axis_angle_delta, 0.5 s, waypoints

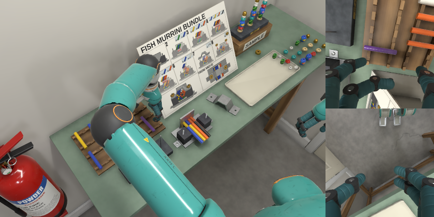R 362 -158 167, 0 0 -100, 0 100 0, 50, tips 0 -34 146, 12 33 147, -12 33 147. L 541 340 87, -1 -1 -100, 77 64 -1, 65, tips 0 74 145, 12 -31 147, -12 15 123. Base. Camera -33 358 933, 57 -6 -82, -11 -99 0

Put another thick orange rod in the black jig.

right position: 0.0 0.0 -0.1; rotation: 0.08 0.99 -0.14 0.2; gripper: 5.0; thumb: 0.0 0.0 0.0; index: 0.0 0.0 0.0; middle: 0.0 0.0 0.0
left position: 4.5 7.5 -2.7; rotation: -0.05 0.54 -0.84 0.6; gripper: 6.4; thumb: 0.0 -0.1 0.0; index: 0.0 0.0 0.0; middle: 0.0 0.0 0.0
